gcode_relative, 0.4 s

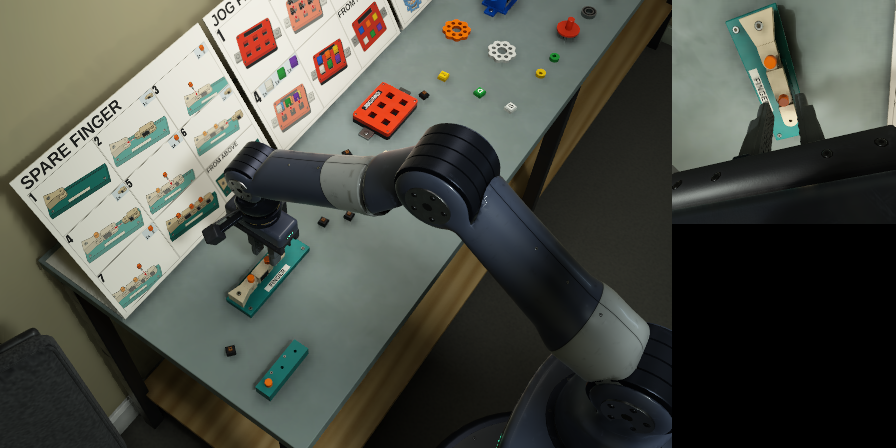R 643 0 59, 0 0 -100, 100 -8 0, 26. Base. Camera 195 517 1177, 28 -47 -84, -86 -52 0

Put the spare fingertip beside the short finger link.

G91 G1 X-10.9 Y-47.0 Z50.2 A-0.1 B0.0 C6.8 S43.6
